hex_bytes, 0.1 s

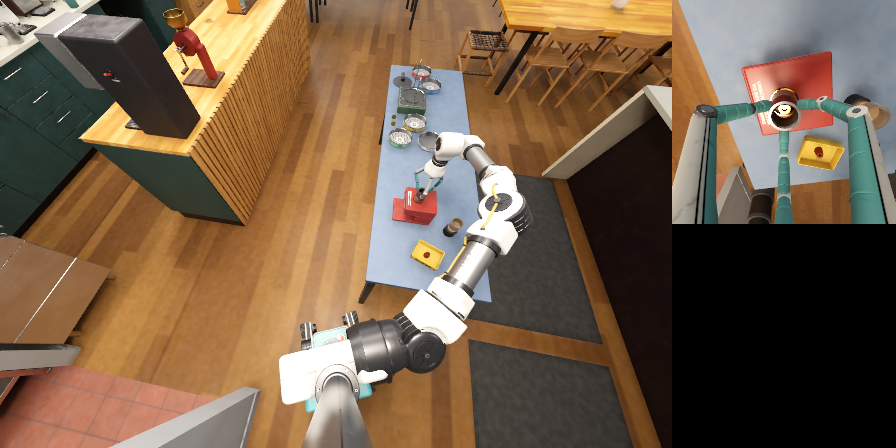R 401 896 640, 0 100 0, 64 0 -77, 39, tips 0 -25 198, 23 13 199, -23 13 199. Base. Camera 1087, 0 89 46, 100 1 0

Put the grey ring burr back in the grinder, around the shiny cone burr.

7FC80282E800800800DD2800800800800800800800800800800800800
